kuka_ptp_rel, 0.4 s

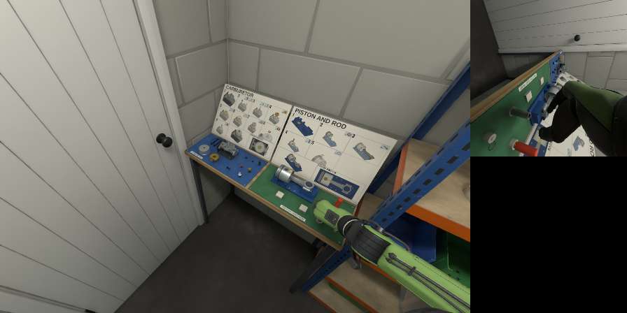R joints -31 59 119 -29 -8, 434 -392 100, 56 -56 -61, 68 73 -4, 20, tips 15 22 125, 15 71 125, 6 44 74, -10 40 66. Torso joints 827. Base. Camera 131 -13 703, 71 -11 -69, -15 -99 0

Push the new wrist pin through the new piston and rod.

PTP_REL {A1 -0.41, A2 0.17, A3 0.13, A4 0.56, A5 -0.51}
GRIP(20.1)
